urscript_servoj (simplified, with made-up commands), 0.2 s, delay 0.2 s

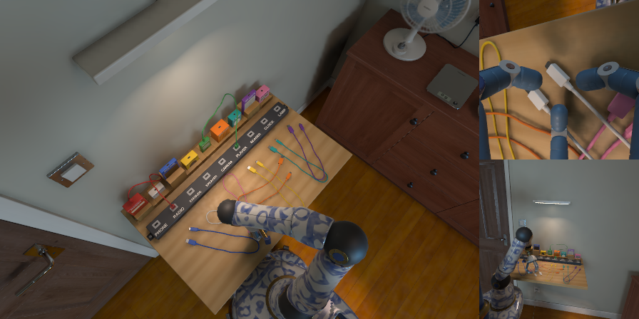R joints 84 26 89 129 -45 86 -18, 283 -142 24, -37 -40 -84, 57 62 -55, 36, tips 0 -26 133, 22 13 133, -23 13 133. Torso joints 395. Base. Camera 236 71 1052, 26 -29 -92, -73 -68 0
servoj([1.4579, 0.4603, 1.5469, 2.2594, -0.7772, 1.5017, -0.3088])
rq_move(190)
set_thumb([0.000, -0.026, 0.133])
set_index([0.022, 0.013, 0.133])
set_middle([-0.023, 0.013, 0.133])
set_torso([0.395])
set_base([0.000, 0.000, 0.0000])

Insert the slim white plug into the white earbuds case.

servoj([1.3954, 0.4752, 1.4721, 2.2883, -0.8126, 1.4799, -0.2682])
rq_move(215)
set_thumb([0.000, -0.020, 0.133])
set_index([0.014, 0.009, 0.133])
set_middle([-0.017, 0.010, 0.133])
set_base([0.000, 0.000, 0.0001])
